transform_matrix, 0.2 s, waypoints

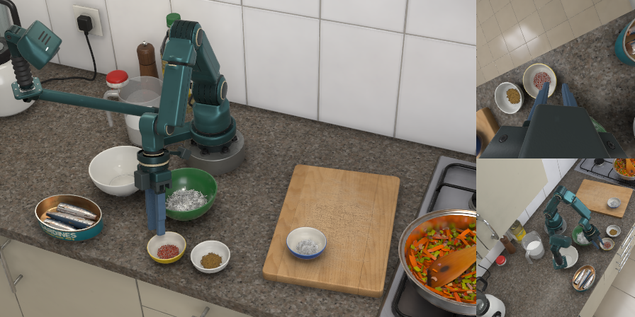R 234 -216 949, 31 -17 -94, -92 -30 -25, 26. Camera 1450 -423 2128, -73 24 -64, 35 93 -5
matrix: 0.240 -0.920 0.309 0.234 -0.939 -0.301 -0.166 -0.216 0.246 -0.250 -0.936 0.949; gripper: 0.026

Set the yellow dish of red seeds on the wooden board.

matrix: 0.240 -0.920 0.311 0.241 -0.939 -0.301 -0.167 -0.220 0.247 -0.252 -0.936 0.932
